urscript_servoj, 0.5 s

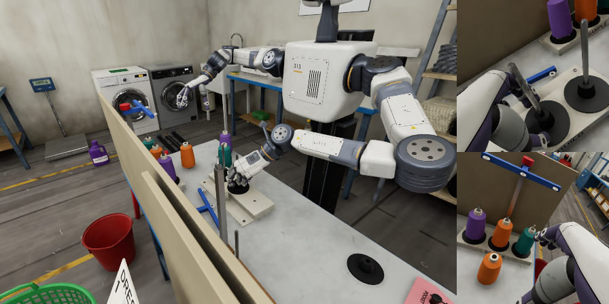R joints 35 92 -31 140 -126 57 -105, 459 -302 237, 25 22 -94, 96 -19 21, 96, tips 15 -12 123, 21 106 124, 4 106 125, -13 107 122, -28 104 102. L joints 64 44 -90 123 26 -58 86, 478 39 60, 3 -32 -95, -97 21 -10, 44, tips 15 -15 124, 24 -74 125, 6 -75 125, -10 -41 63, -21 -39 58. Torso joints 657. Camera 858 555 535, -48 -73 -49, -82 57 -4
servoj([0.6032, 1.6132, -0.5331, 2.4396, -2.1967, 0.9954, -1.8249]) # right
rq_move(0) # right
set_thumb([0.015, -0.012, 0.123]) # right
set_index([0.021, 0.106, 0.124]) # right
set_middle([0.004, 0.106, 0.125]) # right
set_ring([-0.013, 0.107, 0.122]) # right
set_little([-0.028, 0.104, 0.102]) # right
servoj([1.1248, 0.7694, -1.5676, 2.1543, 0.4507, -1.0155, 1.5060]) # left
rq_move(137) # left
set_thumb([0.015, -0.015, 0.124]) # left
set_index([0.024, -0.074, 0.125]) # left
set_middle([0.006, -0.075, 0.125]) # left
set_ring([-0.010, -0.041, 0.063]) # left
set_little([-0.021, -0.039, 0.058]) # left
set_torso([0.657])

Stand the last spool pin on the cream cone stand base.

servoj([0.6027, 1.6131, -0.5336, 2.4393, -2.1978, 0.9951, -1.8247]) # right
servoj([1.3266, 1.0103, -1.5281, 2.2143, 0.7740, -0.9895, 1.2520]) # left
rq_move(146) # left
set_thumb([0.015, -0.019, 0.124]) # left
set_middle([0.007, -0.075, 0.125]) # left
set_ring([-0.010, -0.040, 0.066]) # left
set_little([-0.021, -0.039, 0.060]) # left
